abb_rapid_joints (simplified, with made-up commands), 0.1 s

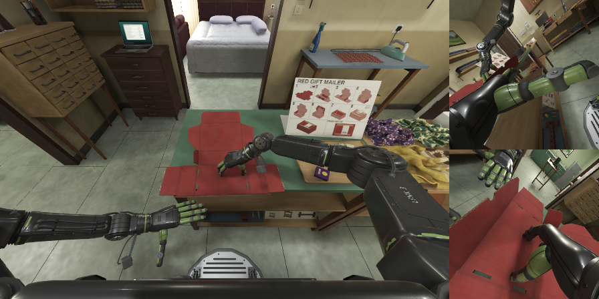R joints 70 31 -93 84 101 -45 -48, 465 -34 817, 1 2 -100, 2 100 2, 85, tips 15 -3 124, 24 97 125, 6 97 125, -9 40 66, -21 39 59. L joints 62 66 -128 112 39 24 1, 263 151 764, 14 -46 -88, -23 85 -48, 96, tips 122 -1 31, 27 -143 96, 4 -154 102, -18 -145 97, -38 -123 85. Torso joints 434. Base. Head 0 49. Camera 98 1 1401, 66 0 -75, 0 -100 0
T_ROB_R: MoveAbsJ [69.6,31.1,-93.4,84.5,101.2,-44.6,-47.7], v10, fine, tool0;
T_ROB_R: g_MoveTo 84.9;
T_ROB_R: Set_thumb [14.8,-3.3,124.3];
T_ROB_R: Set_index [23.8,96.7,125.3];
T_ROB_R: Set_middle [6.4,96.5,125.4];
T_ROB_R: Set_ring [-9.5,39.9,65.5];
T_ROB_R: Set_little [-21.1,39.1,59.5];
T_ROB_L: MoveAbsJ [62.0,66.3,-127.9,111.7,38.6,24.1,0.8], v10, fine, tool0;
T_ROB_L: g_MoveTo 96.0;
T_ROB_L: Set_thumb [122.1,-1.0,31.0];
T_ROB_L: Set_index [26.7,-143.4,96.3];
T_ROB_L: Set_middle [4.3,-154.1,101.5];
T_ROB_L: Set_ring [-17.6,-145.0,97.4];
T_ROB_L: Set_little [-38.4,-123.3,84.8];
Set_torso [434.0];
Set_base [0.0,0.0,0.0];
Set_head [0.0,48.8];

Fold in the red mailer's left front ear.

T_ROB_R: MoveAbsJ [68.5,30.8,-93.7,83.5,101.4,-44.4,-48.6], v80, fine, tool0;
T_ROB_R: g_MoveTo 70.0;
T_ROB_R: Set_thumb [16.6,6.8,125.6];
T_ROB_R: Set_index [23.7,96.3,125.5];
T_ROB_R: Set_middle [6.4,91.4,126.4];
T_ROB_R: Set_ring [-9.5,39.9,65.7];
T_ROB_R: Set_little [-20.9,39.1,59.5];
T_ROB_L: MoveAbsJ [61.0,71.5,-127.0,110.0,28.6,24.9,9.4], v300, fine, tool0;
T_ROB_L: Set_thumb [121.7,-0.4,31.7];
T_ROB_L: Set_index [26.9,-144.3,96.2];
T_ROB_L: Set_middle [4.8,-156.1,98.2];
T_ROB_L: Set_ring [-17.0,-145.2,97.2];
T_ROB_L: Set_little [-37.9,-123.3,85.1];
Set_base [-0.1,0.0,0.0];
